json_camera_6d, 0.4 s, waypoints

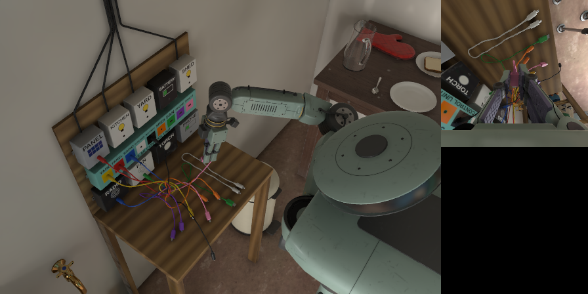R -40 26 1372, -16 69 70, 44 68 -58, 15. Base. Camera 1250, 0 -64 -77
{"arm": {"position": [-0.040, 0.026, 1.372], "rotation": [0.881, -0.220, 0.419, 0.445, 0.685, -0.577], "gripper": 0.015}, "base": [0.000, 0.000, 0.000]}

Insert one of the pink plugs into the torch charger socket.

{"arm": {"position": [-0.047, -0.024, 1.384], "rotation": [0.937, 0.345, -0.055, -0.306, 0.733, -0.607], "gripper": 0.000}, "base": [0.000, 0.000, 0.001]}
